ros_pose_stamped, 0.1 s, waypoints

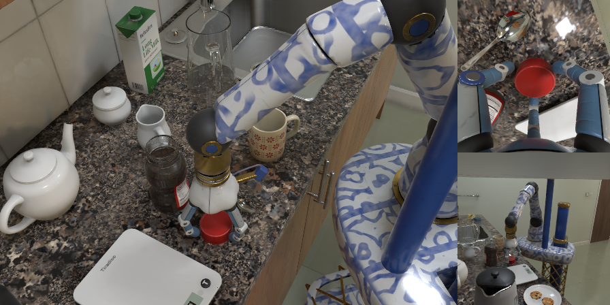R 109 444 19, 0 0 -100, -90 43 0, 68, tips 0 -42 146, 36 20 146, -37 21 147. Camera -405 550 796, 65 -17 -74, -27 -96 -2
pose: {position: {x: 0.1085, y: 0.4442, z: 0.0192}, orientation: {x: 0.534, y: -0.846, z: 0.001, w: 0.000}}
gripper: {position: 0.0680}
thumb: {thumb_x: 0.0000, thumb_y: -0.0424, thumb_z: 0.1463}
index: {index_x: 0.0356, index_y: 0.0204, index_z: 0.1465}
middle: {middle_x: -0.0369, middle_y: 0.0213, middle_z: 0.1469}

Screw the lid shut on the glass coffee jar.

pose: {position: {x: 0.1086, y: 0.4442, z: 0.0195}, orientation: {x: 0.534, y: -0.846, z: 0.000, w: 0.002}}
gripper: {position: 0.0619}
thumb: {thumb_x: 0.0000, thumb_y: -0.0388, thumb_z: 0.1463}
index: {index_x: 0.0327, index_y: 0.0190, index_z: 0.1464}
middle: {middle_x: -0.0331, middle_y: 0.0197, middle_z: 0.1468}
